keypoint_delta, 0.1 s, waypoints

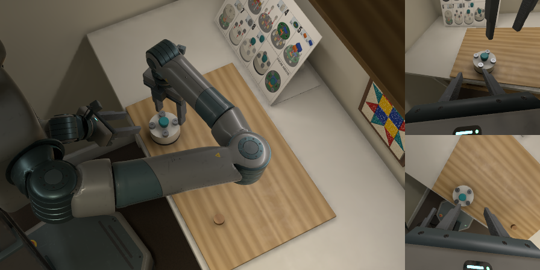R -127 1358 892, 0 100 0, 81 0 -58, 71. L -259 1430 908, 55 67 50, 67 0 -74, 60. Base. Camera 1534, -2 86 52, 100 2 0

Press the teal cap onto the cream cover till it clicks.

R506499491501500499501500498 L500500500 B500500500
